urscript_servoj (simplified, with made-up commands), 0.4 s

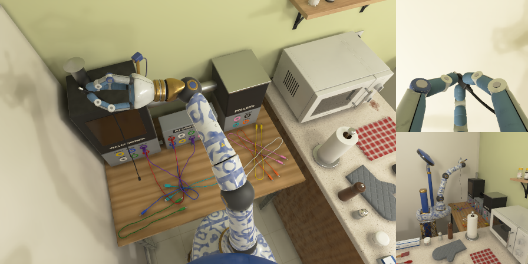R joints -11 12 -2 57 -79 -72 -72, 464 306 853, 7 96 28, 2 28 -96, 10, tips 0 -16 147, 12 3 146, -11 2 146. Torso joints 587. Base. Camera 9 180 1335, 47 -15 -87, -32 -95 -1
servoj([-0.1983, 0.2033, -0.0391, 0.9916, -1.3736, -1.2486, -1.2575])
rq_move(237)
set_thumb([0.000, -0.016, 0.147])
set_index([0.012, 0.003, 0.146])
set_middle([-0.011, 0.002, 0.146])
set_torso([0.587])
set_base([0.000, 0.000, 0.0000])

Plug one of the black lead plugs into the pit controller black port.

servoj([-0.0850, 0.0333, -0.1176, 1.2490, -1.3628, -1.3599, -1.3249])
rq_move(255)
set_index([-0.004, 0.002, 0.140])
set_middle([0.005, 0.001, 0.138])
